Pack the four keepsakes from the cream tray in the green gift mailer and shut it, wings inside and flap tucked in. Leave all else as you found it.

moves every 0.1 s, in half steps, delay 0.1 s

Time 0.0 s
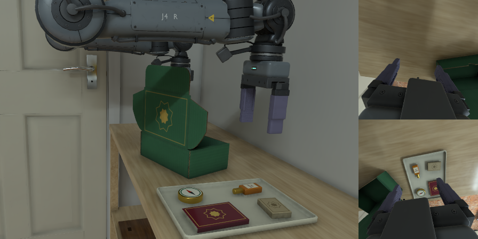C511 R542533404500600500531500405094e457485374 L500540509500600500531500405094e412486488

hold
R500494500 L500494500
R500480500e500482500 L500480500e500482500
R500466500e500464500 L500466500e500464500
R502460501e500456500 L502460501e500456500
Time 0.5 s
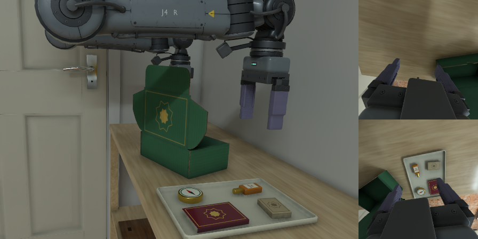C511 R542528404500600500531500405094e457481374 L500536509500600500531500405094e412483488

R500468500e500462500 L500468500e500462500
R500480500e500476500 L500480500e500476500
hold
hold
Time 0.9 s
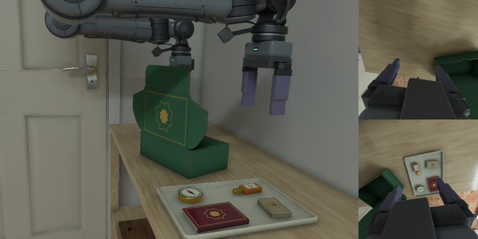C511 R542523404500600500531500405094e457476374 L500531509500600500531500405094e412477488

hold
hold
B500501501
B502508508
B504517518
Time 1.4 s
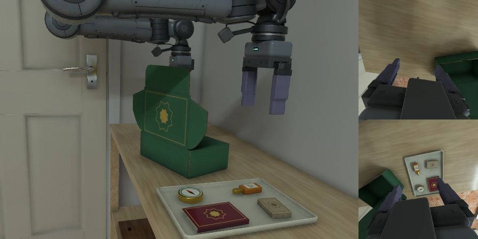C511 R542523405500600500532500405094e457476376 L499531510500600500532500405094e411477489

L499498508 B504520522
B502513514
hold
hold
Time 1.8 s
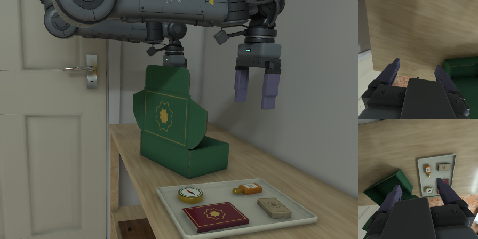C511 R542523418500600500536500407094e458476384 L494531521500600500536500407094e407477495

hold
hold
hold
hold
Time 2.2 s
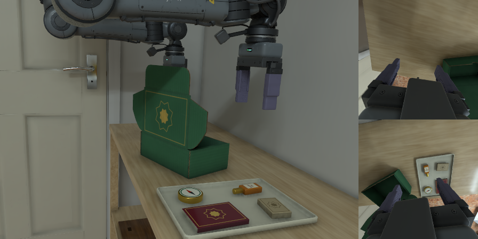C511 R542523418500600500536500407094e458476383 L495531521500600500536500407094e408477495

hold
hold
hold
hold
Re497500507
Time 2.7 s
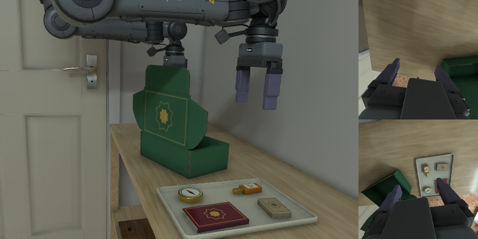C511 R542523417500600500536500407094e458476383 L495531520500600500536500407094e408477495

hold
R500500500500500500460e497500512
R497506507500510500460
R491512520500522500460
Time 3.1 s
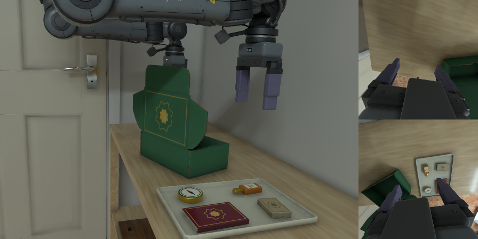C511 R542524418500600500535500406094e458476385 L495531520500600500536500407094e408477495

R486520533500536500500
R481528544500548500460
R479532550500554500461
R478532551500558500500
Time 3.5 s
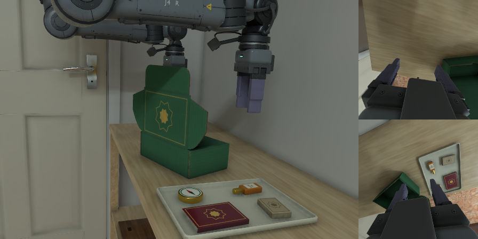C511 R538529426500600500505500400054e457476386 L495531520500600500536500407094e408477495

R478532551500558500500
R477532553500558500500
R477532553501558498500
R477534553501558498500
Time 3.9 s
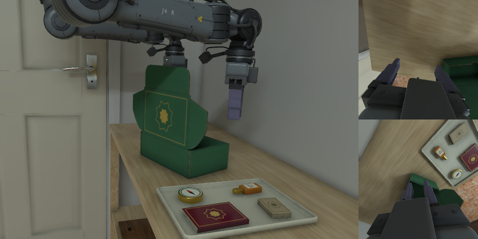C511 R533536437500600500461499408030e458475389 L495531520500600500536500407094e408477495

R478532551500556500500
R480530550500554500500
R485530539500540500500
R489532521502524501500
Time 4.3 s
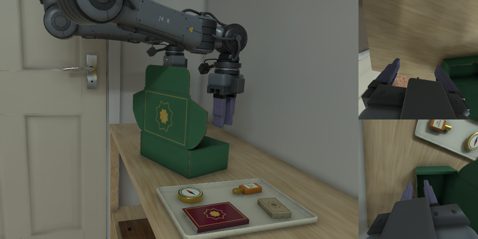C511 R529543449500600500427500432030e458474397 L495531521500600500536500407094e408477495

R497522507
R499510502500502500500
hold
hold
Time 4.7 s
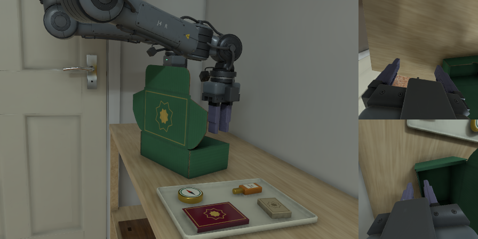C511 R528547450500600500422500437030e458473399 L495531520500600500536500407094e408477495

R499514497
R500530496
R502540496e503498503
R503540499501502498500
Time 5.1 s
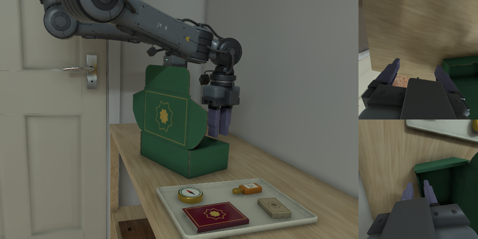C511 R528552450499600500422499437030e458473400 L495531520500600500536500407094e408477495

R501536498
R499528502500500500494
R499516502
hold
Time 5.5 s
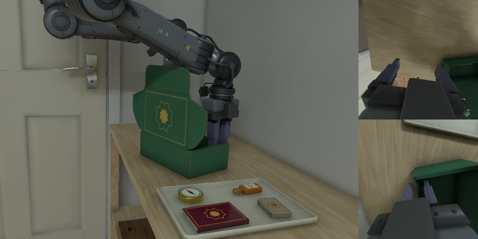C511 R528559450500600500422500438030e460472402 L495531520500600500536500407094e408477495

hold
R501500498500500500494
R501500498500500500494
R500500500500500500494
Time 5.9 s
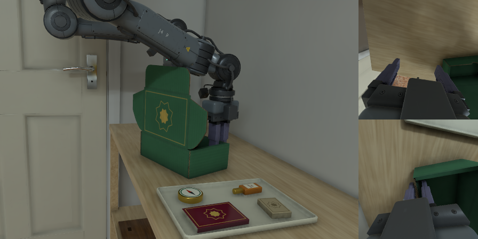C511 R528559450500600500422500438018e460472402 L495531521500600500536500407094e408477495

R500500500500500500494
R500500500500500500495
R500500500500500500496
R500500500500500500497
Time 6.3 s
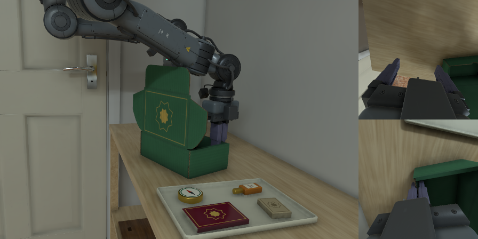C511 R528559450500600500422500438005e460472402 L495531520500600500536500407094e408477495

hold
R499500502500498500497
R500500511500488500500
R502500520500476500500
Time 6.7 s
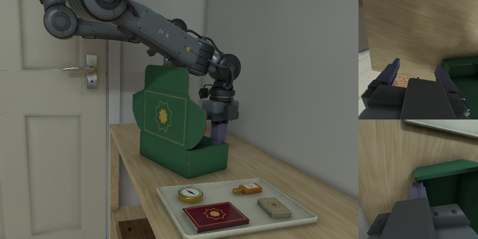C511 R528559450500600500423500436003e460472402 L495531520500600500536500407094e408477495

R501500529500466500504
R498500534500458500500
R497500538500456500500
R492500538500456500500
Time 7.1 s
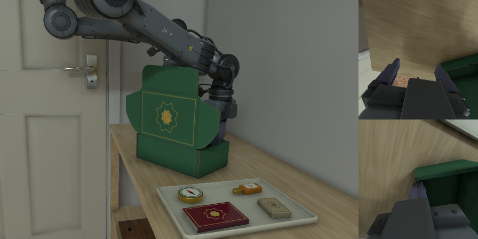C511 R528559457500600500443500418003e464470404 L495531520500600500536500407094e408477495

R489500536502456501500
R487500536502456501500
R483500534500456500500
R479500532499456502500
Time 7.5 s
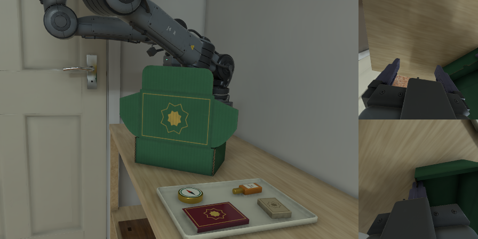C511 R526559465500600500474500403003e466468407 L495531520500600500536500407094e408477495

R478500530499458502500
R477500527500458500500
R471500527500456500500
R470500524500456500500
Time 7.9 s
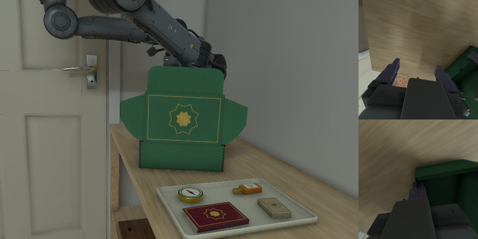C511 R521559471500600500508500400003e467467408 L495531521500600500536500407094e408477495

R470500520500456500500
R469500517500456500500
R467500516500456500500
R466500514500458500500
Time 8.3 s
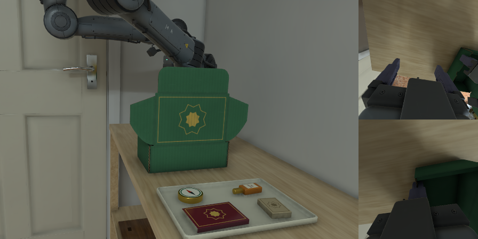C511 R514559476500600500541500409003e466468407 L495531520500600500536500407094e408477495

R466500509500458500500
R465500506500456500500
R464500502499456502500
R464500502499456502500
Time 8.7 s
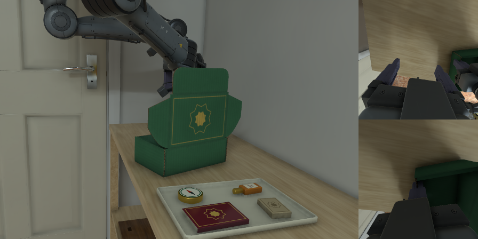C511 R506559478501600500569500428003e464470405 L495531520500600500536500407094e408477495

R464500497500456500500
R463500495500456500500e500506480
R465500489500458500500
R468500488500458500500
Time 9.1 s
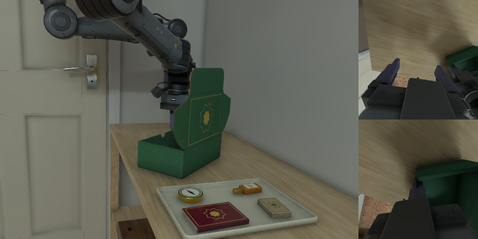C511 R498559477500600500589500455003e464471400 L495531520500600500536500407094e408477495

R467500486499456502500
R468500484499456502500
R472500479500458500500
R473500477500458500500
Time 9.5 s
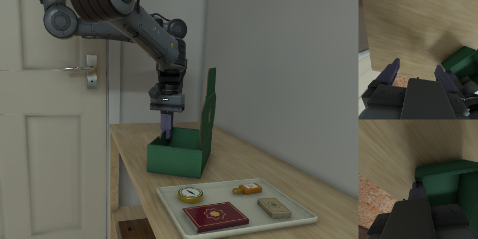C511 R491559473500600500599500487003e463473395 L495531521500600500536500407094e408477495

R478500480498466499500
R486500487500476500523
R492500492500486500500
hold
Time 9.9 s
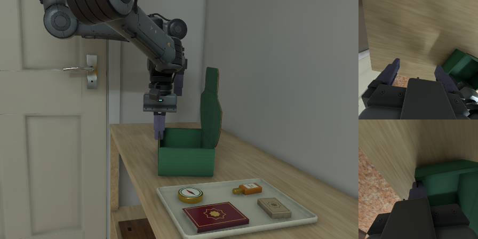C511 R486559470500600501599500510003e463474391 L495531521500600500536500407094e408477495

hold
hold
hold
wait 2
R499476502
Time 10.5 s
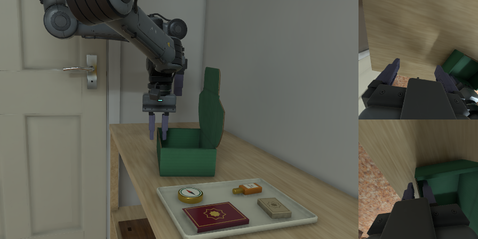C511 R486559469500600500599500511026e463474391 L495531520500600500536500407094e408477495

R502454496500502500540
R509448474500512500540
R519454445499522502540
R526470420499530502540
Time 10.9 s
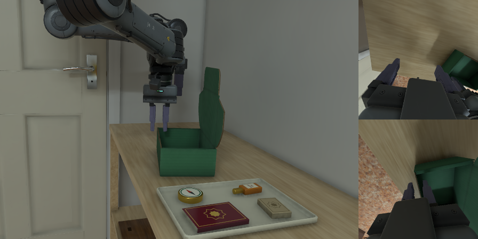C511 R488550466500600501600500505026e456476386 L495531521500600500536500407094e408477495

R532486407498536499540
R534492401498538499540
R534494401500540500535
R532496401500540500500
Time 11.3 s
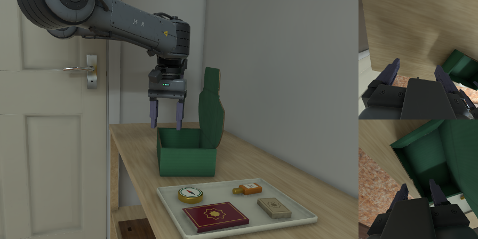C511 R495546445500600500598500478073e445478375 L495531520500600500536500407094e408477495

R532498401498538499500
R533502403498538499500
R533506403500538500500
R533512403500538500500
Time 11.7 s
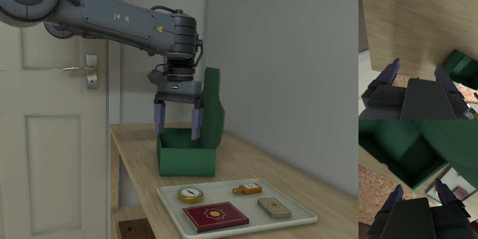C511 R502546424500600500587500450086e437478369 L495531520500600500536500407094e408477495

R533514403500538500500
R533518403498538499500
R532522407498538499500e501496477
R532524405500538500500e508498477
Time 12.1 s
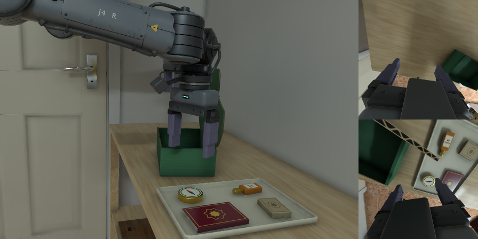C511 R509550402500600500568500427086e434477365 L495531521500600500536500407094e408477495

R534524406500538500500e508498482
R533524410498536499500
R529524419498532499500
R520526439500524500500
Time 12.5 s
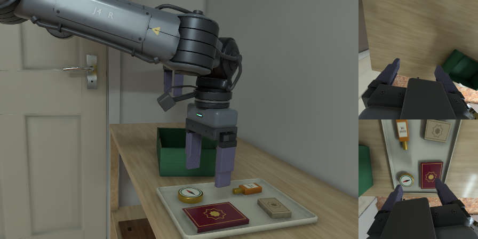C511 R516555382500600500545500411086e437477362 L495531521500600500536500407094e408477495

R511528465500514500500
R503518488
R501506498
hold
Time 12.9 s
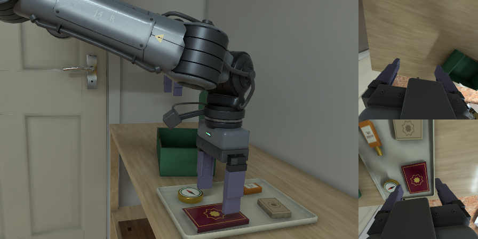C511 R519560375500600500536500407086e439476359 L495531520500600500536500407094e408477495

R500500500
R500504500500500500497
R496522500500500500497
R494540499
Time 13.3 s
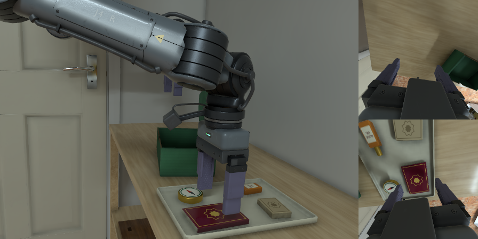C511 R519561375500600500537500407086e439476358 L495531520500600500536500407094e408477495

R494544498
R498536499
R500520500
R495516502502500501480
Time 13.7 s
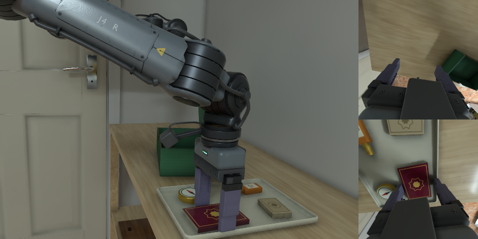C511 R519568374501600499537499407083e441475356 L495531520500600500536500407094e408477495

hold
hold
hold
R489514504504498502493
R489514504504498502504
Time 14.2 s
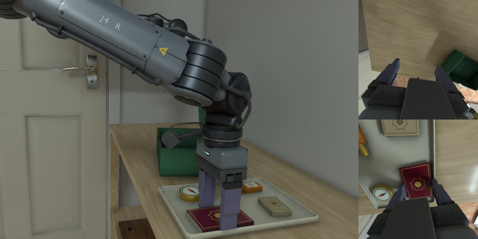C511 R519568374501600498537498407069e441475355 L495531520500600500536500407094e408477495

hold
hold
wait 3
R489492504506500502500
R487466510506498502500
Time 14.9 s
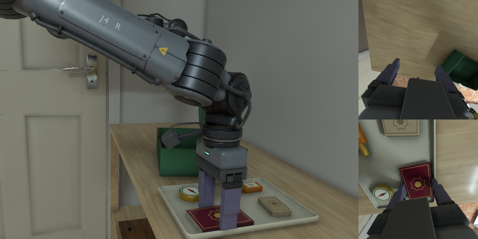C511 R518567375500600499537499407069e440476356 L495531520500600500536500407094e408477495

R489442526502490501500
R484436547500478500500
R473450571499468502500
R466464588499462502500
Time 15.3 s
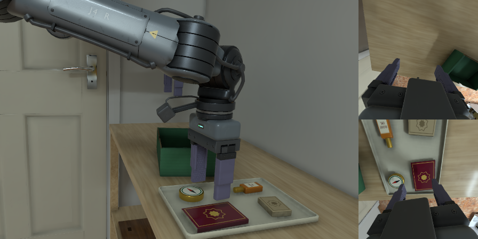C511 R514555385500600500551500414063e435477361 L495531520500600500536500407094e408477495

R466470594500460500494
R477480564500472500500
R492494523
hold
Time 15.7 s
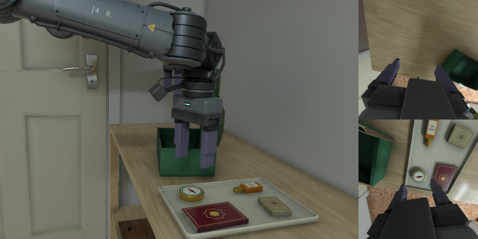C511 R509551398500600500567500426063e433477364 L495531521500600500536500407094e408477495

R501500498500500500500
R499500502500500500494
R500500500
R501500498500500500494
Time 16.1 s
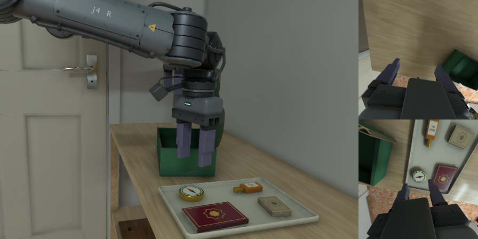C511 R509551398500600500567500426051e433477364 L495531521500600500536500407094e408477495

hold
R500500500500500500534
R504504491500506500500
R511508474500512500500
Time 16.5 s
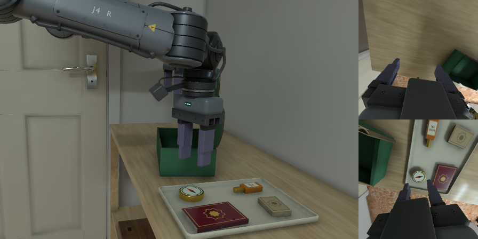C511 R509551397500600500566500425045e433477364 L495531521500600500536500407094e408477495

R521512452500520500500
R527516438500528500500
R530516430500532500500
R530518430500532500500
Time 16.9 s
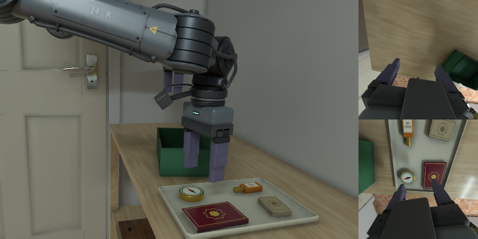C511 R515554385500600500550500413079e435477363 L495531520500600500536500407094e408477495

R523522447500524500500
R512524468498514499500
R504520486
R502510496
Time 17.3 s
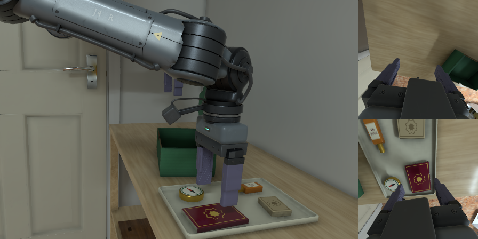C511 R518559377500600500539500408079e438477360 L495531520500600500536500407094e408477495

hold
hold
R499504502
R499524502
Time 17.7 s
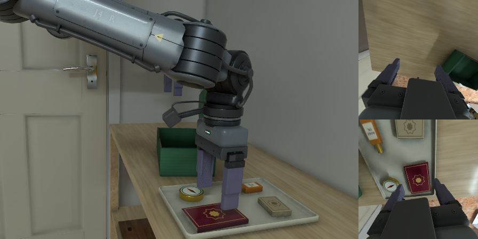C511 R518560377500600500539500408079e438476360 L495531520500600500536500407094e408477495

R498544499
R498546499
R500536500
R500520500
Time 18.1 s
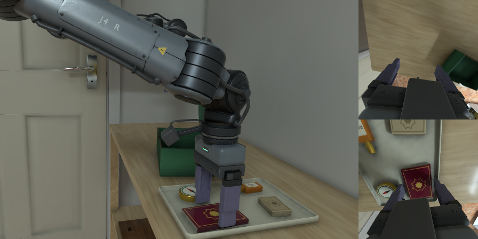C511 R518569377500600500539500408079e442476357 L495531520500600500536500407094e408477495

hold
R498502499500502500500
R500500500500502500484
R500500500
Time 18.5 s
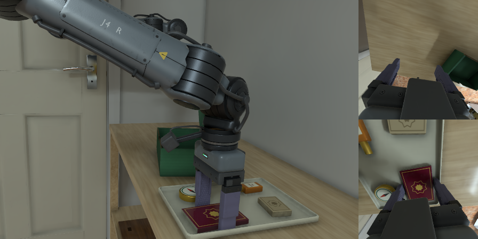C511 R518569376500600500538500407079e442476356 L495531521500600500536500407094e408477495

hold
hold
hold
hold
R500500500500500500493
R500500500500500500504
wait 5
R500476500
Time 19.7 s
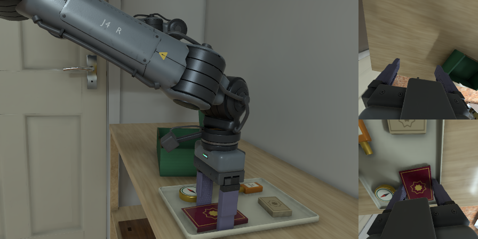C511 R518570377500600500538500407069e442476357 L495531520500600500536500407094e408477495

R498452506500498500500
R491440525500488500500
R482438547500478500500
R472450569500470500500
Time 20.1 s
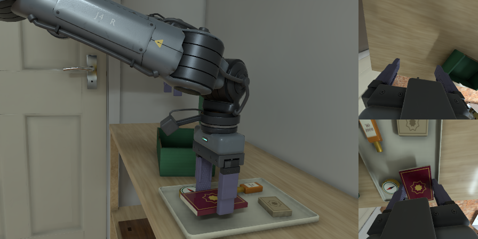C511 R517559380500600500544500410069e436477360 L495531520500600500536500407094e408477495

R468464584499464502500
R467470590499460502500
R468472593502458501500
R470476594502458501500
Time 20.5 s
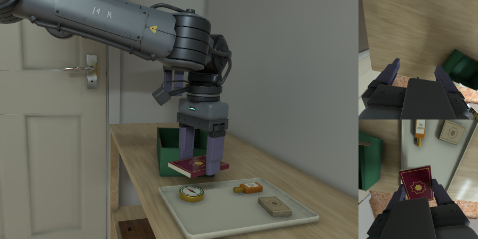C511 R510551399500600500567500426069e434477364 L495531521500600500536500407094e408477495

R474480595500460500500
R479484598500458500500
R483488599502458501500
R487494601502458501500
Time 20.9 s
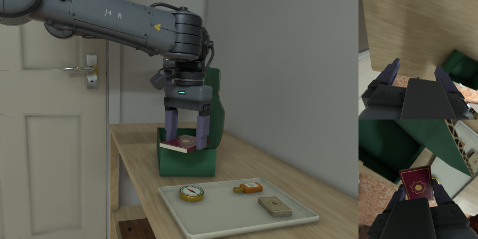C511 R504546420500600500587500451069e439478369 L495531520500600500536500407094e408477495

R490498603500458500500
R498500600500458500500
R500504600502458501500
R501506598502460501500
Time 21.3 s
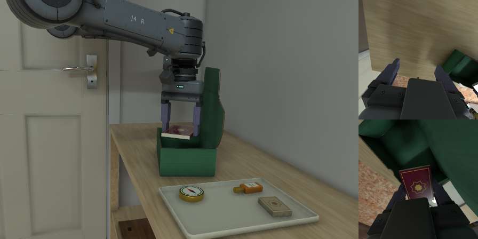C511 R503546442500600500598500482069e452477379 L495531520500600500536500407094e408477495

R501506592500462500500
R502504571500470500500
R503502549500480500500
R500502524502490501500
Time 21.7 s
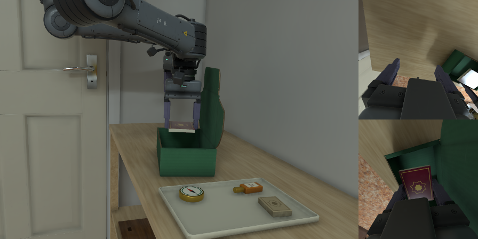C511 R503548461500600499600500508069e462474389 L495531521500600500536500407094e408477495

R499500508502496501500
R500500500
hold
R500502500
